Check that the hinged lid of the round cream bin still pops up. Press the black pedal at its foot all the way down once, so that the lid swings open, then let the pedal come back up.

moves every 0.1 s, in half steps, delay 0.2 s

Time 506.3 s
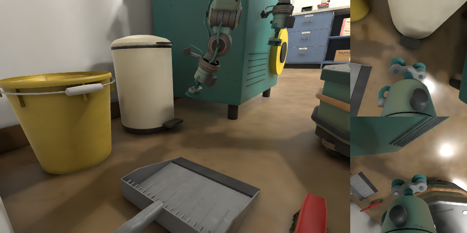C518 R598494444489599501581509558040e645377458 L516533416461587531562500578040e540422356

hold
hold
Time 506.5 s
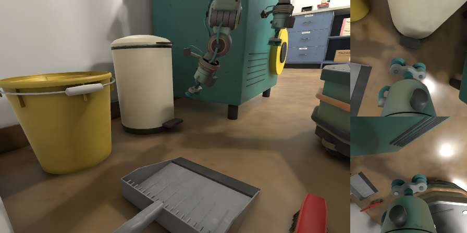C518 R598494444489599501581509558040e645377458 L516533416461587531562500578040e540422356

hold
hold
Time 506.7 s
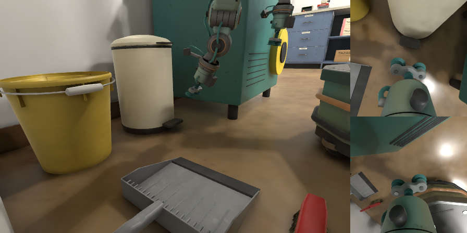C518 R598494444489599501581509558040e645377458 L516533416461587531562500578040e540422356

hold
hold
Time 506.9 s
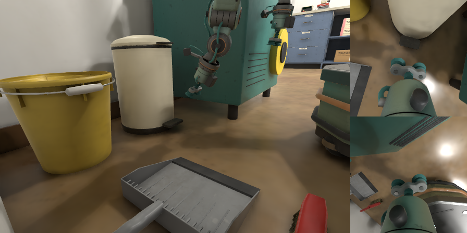C518 R598494444489599501581509558040e645377458 L516533416461587531562500578040e540422356

done
